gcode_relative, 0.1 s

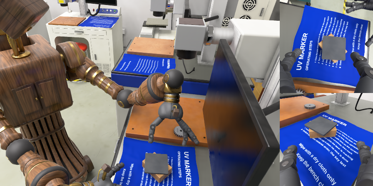R 737 124 32, 11 93 -34, 99 -7 13, 126, tips 0 -75 145, 23 102 129, 0 74 147, -23 102 129. L 735 300 110, 40 -41 -82, -66 -75 5, 108, tips 0 64 145, 23 -102 129, 0 -62 147, -23 -101 131. Camera 1080 -114 702, -64 51 -58, 62 79 1

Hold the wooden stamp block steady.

M2
